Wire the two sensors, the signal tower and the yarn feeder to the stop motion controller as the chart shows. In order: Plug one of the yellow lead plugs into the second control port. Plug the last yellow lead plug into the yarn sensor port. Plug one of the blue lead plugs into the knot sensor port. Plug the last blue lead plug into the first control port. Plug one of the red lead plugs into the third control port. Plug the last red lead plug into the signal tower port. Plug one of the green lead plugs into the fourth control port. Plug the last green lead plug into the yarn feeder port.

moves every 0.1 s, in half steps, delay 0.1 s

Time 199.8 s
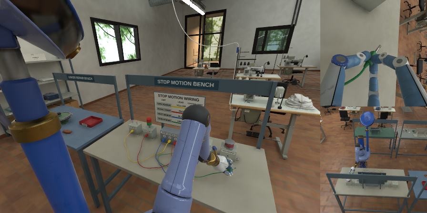C522 R594669412572564528561461431007t500485645i503501641m486508645e528557361

R503498513502462499500t499524485i492495495m525477476
R505500514502464499500t499524485i493495495
R507500514502464499500t499524485
R505502514502462499500t499523486m525476476
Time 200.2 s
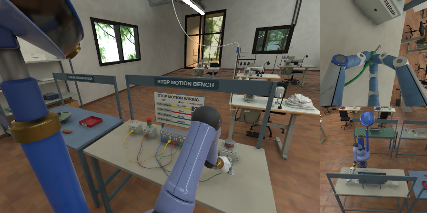C522 R594669415563562547577461450006t500485645i503501640m487508645e535557355

R505502512503462497500t499523486i494496496
R508504510505462497500t499523486
R508506508504464499500t499523485
R507504506502468499500t499523485
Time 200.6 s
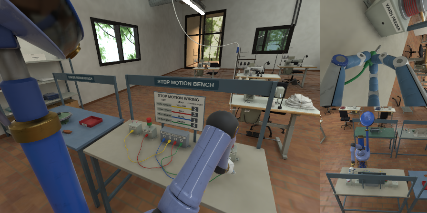C522 R595670418549560563587460471006t500485645i503501640m487508645e546558348

R505502505502476499500t499523485i495496497m525476475
R505502505502484500500t499522486
R503500503502490500500t499522486i496496497
R502500500t499516491i503500502m518479483
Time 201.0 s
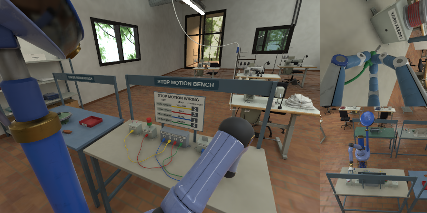C522 R595670420539559571590459485006t500485645i503501640m487508645e553561341

Rt498515492i504501503m517480485
Rt498518490i505501503m518480484
Rt498518489i502500501
Rt498518489i499499499
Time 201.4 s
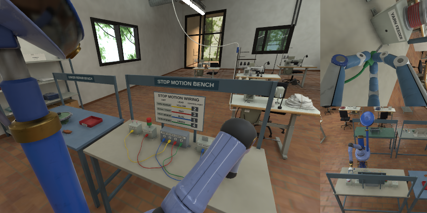C522 R595670420538559571590459486009t500485645i507502643m487508645e555562340

Rt498518490
R501500504t498518490
R503502513t498517490i498500499
R504504524498500501500t498517490
